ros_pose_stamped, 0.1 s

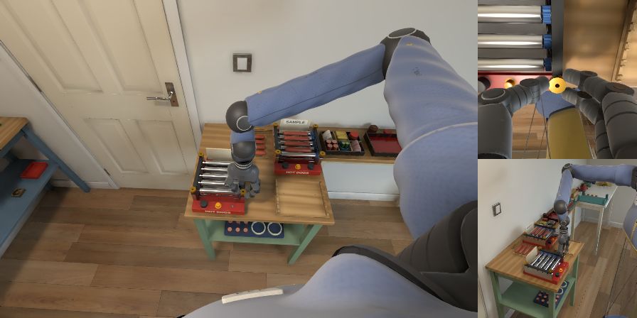R 545 -192 120, 0 -1 -100, -43 -90 1, 17, tips 0 -22 176, 15 17 177, -15 17 177. Base. Head -19 51. Camera 129 -32 873, 59 -20 -78, -33 -94 0
pose: {position: {x: 0.5449, y: -0.1917, z: 0.1197}, orientation: {x: 0.975, y: -0.223, z: -0.001, w: 0.005}}
gripper: {position: 0.0171}
thumb: {thumb_x: 0.0000, thumb_y: -0.0224, thumb_z: 0.1761}
index: {index_x: 0.0152, index_y: 0.0169, index_z: 0.1767}
middle: {middle_x: -0.0152, middle_y: 0.0174, middle_z: 0.1772}
base: {forward: 0.0000, left: 0.0000, turn_left: 0.000}
head: {pan: -0.333, tilt: 0.887}

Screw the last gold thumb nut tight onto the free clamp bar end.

pose: {position: {x: 0.5433, y: -0.1924, z: 0.1195}, orientation: {x: 1.000, y: -0.011, z: -0.001, w: 0.004}}
gripper: {position: 0.0146}
thumb: {thumb_x: 0.0000, thumb_y: -0.0196, thumb_z: 0.1752}
index: {index_x: 0.0152, index_y: 0.0175, index_z: 0.1769}
middle: {middle_x: -0.0152, middle_y: 0.0168, middle_z: 0.1776}
